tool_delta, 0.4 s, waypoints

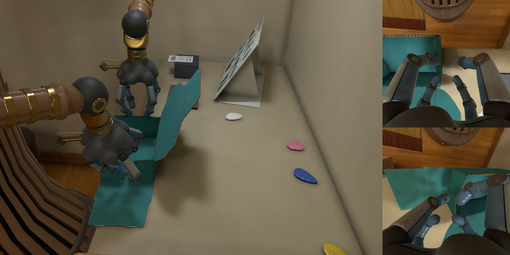R -182 609 757, 8 94 33, 65 -30 70, 17, tips 0 0 178, 37 -1 135, -4 36 138, -34 0 132. L -158 586 1053, 0 100 -3, -69 2 73, 56, tips 0 39 179, 38 2 179, -1 -36 178, -39 0 179. Base. Camera 689, 2 53 85, 100 -3 0

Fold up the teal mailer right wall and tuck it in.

R500426476477497475498t500501501i498501498m503498495r500500500 L498502516497497498510t500501500i505493504m506491504r499500500 B500500500
